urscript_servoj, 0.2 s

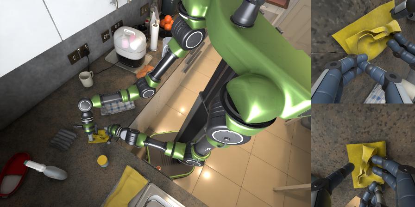R joints -12 24 71 45 -83 104, 607 -15 950, 0 11 -99, -4 -99 -11, 32, tips 0 -25 145, 12 24 147, -12 24 146. L joints -28 -8 93 40 -11 138, 529 -40 925, 50 -35 -79, 65 -45 61, 0, tips 0 -3 141, 12 0 143, -12 0 144. Torso joints 756. Base. Camera 370 386 1903, -16 -52 -84, -98 17 9
servoj([-0.2113, 0.4265, 1.2330, 0.7796, -1.4540, 1.8088]) # right
rq_move(189) # right
set_thumb([0.000, -0.025, 0.145]) # right
set_index([0.012, 0.024, 0.147]) # right
set_middle([-0.012, 0.024, 0.146]) # right
servoj([-0.4815, -0.1325, 1.6302, 0.7067, -0.1847, 2.4157]) # left
rq_move(255) # left
set_thumb([0.000, -0.003, 0.141]) # left
set_index([0.012, 0.000, 0.143]) # left
set_middle([-0.012, 0.000, 0.144]) # left
set_torso([0.756])
set_base([0.000, 0.000, 0.0000])

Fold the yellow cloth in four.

servoj([-0.2089, 0.4340, 1.2052, 0.8395, -1.4305, 1.7818]) # right
set_thumb([0.000, -0.025, 0.146]) # right
set_index([0.012, 0.025, 0.147]) # right
set_middle([-0.012, 0.025, 0.146]) # right
servoj([-0.4833, -0.1295, 1.6168, 0.7222, -0.1798, 2.4015]) # left
set_thumb([0.000, -0.022, 0.128]) # left
set_index([0.012, 0.014, 0.136]) # left
set_middle([-0.012, 0.017, 0.134]) # left
set_base([0.000, 0.000, -0.0001])
